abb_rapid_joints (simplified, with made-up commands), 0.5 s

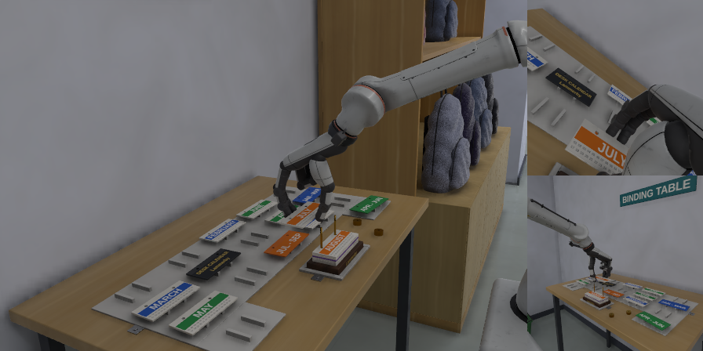R joints -6 -8 120 -19 36 6, 582 59 121, 2 0 -100, 100 -4 2, 54, tips 22 29 176, 34 104 178, 9 104 177, -14 61 79, -31 59 72. Torso joints 376. Base. Camera 137 1026 542, 47 -83 -30, -88 -48 -5
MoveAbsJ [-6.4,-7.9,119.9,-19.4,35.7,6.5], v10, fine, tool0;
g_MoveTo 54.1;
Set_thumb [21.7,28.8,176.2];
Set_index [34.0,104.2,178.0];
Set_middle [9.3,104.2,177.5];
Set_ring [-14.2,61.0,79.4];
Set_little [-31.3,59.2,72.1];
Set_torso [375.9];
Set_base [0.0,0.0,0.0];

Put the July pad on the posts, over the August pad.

MoveAbsJ [-2.0,-17.1,129.6,-13.7,35.7,-2.2], v150, fine, tool0;
g_MoveTo 39.2;
Set_thumb [22.3,36.2,175.0];
Set_index [33.0,100.0,176.7];
Set_middle [9.1,101.6,177.2];
Set_ring [-14.4,61.4,79.1];
Set_little [-30.7,59.2,72.1];
Set_base [0.0,0.1,0.0];
